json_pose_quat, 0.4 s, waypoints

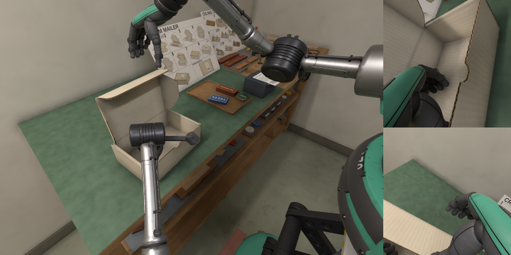R 629 -42 287, 4 15 -99, 100 -1 4, 81, tips 15 -1 124, 21 95 125, 4 94 125, -13 95 122, -27 96 107. L 549 52 17, 12 10 -99, -69 72 -1, 70, tips 13 -3 124, 20 -87 125, 4 -88 125, -12 -89 121, -28 -91 108. Base. Camera 213 290 477, 47 -60 -65, -79 -61 -1
{"right": {"position": [0.629, -0.042, 0.287], "rotation": [0.039, -0.708, -0.702, -0.068], "gripper": 0.081, "thumb": [0.015, -0.001, 0.124], "index": [0.021, 0.095, 0.125], "middle": [0.004, 0.094, 0.125], "ring": [-0.013, 0.095, 0.122], "little": [-0.027, 0.096, 0.107]}, "left": {"position": [0.549, 0.052, 0.017], "rotation": [0.075, -0.374, 0.924, 0.022], "gripper": 0.070, "thumb": [0.013, -0.003, 0.124], "index": [0.020, -0.087, 0.125], "middle": [0.004, -0.088, 0.125], "ring": [-0.012, -0.089, 0.121], "little": [-0.028, -0.091, 0.108]}, "base": [0.000, 0.000, 0.000]}

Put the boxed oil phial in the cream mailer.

{"right": {"position": [0.608, -0.109, 0.268], "rotation": [0.038, -0.745, -0.663, -0.062], "gripper": 0.075, "thumb": [0.015, 0.005, 0.125], "index": [0.021, 0.092, 0.125], "middle": [0.004, 0.092, 0.125], "ring": [-0.013, 0.093, 0.122], "little": [-0.027, 0.095, 0.107]}, "left": {"position": [0.549, 0.056, 0.018], "rotation": [0.069, -0.372, 0.925, 0.027], "gripper": 0.074, "thumb": [0.015, -0.002, 0.124], "index": [0.021, -0.092, 0.125], "middle": [0.004, -0.093, 0.125], "ring": [-0.012, -0.093, 0.121], "little": [-0.028, -0.094, 0.107]}}
